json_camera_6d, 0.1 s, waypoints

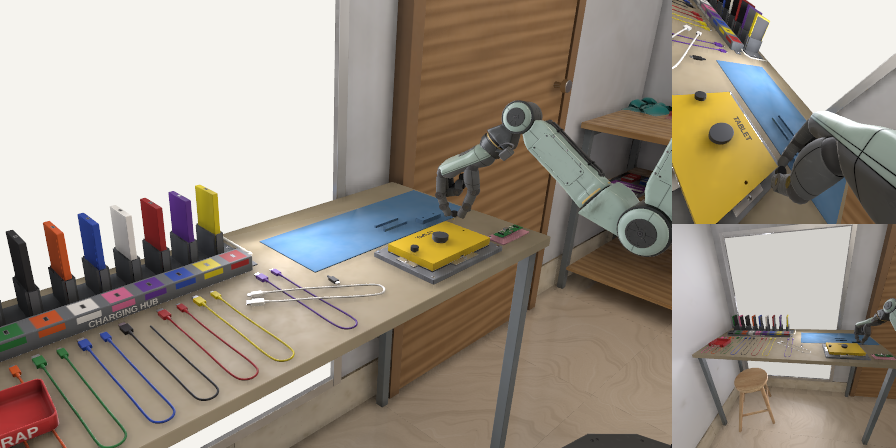R 279 -33 1412, -1 92 39, -92 -17 36, 5, tips 19 38 148, 21 70 150, 8 54 78, -14 51 69. Base. Camera 1388, 1 -92 -39
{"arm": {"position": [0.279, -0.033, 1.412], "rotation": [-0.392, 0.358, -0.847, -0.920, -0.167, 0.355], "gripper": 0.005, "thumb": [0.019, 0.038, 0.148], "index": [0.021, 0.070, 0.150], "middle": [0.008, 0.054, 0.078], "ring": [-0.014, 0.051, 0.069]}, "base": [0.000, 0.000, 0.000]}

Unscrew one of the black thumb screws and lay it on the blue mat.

{"arm": {"position": [0.249, -0.062, 1.503], "rotation": [-0.543, 0.324, -0.775, -0.840, -0.224, 0.495], "gripper": 0.000, "thumb": [0.021, 0.051, 0.145], "index": [0.023, 0.059, 0.146], "middle": [0.008, 0.054, 0.077], "ring": [-0.014, 0.052, 0.067]}, "base": [0.000, 0.000, -0.001]}
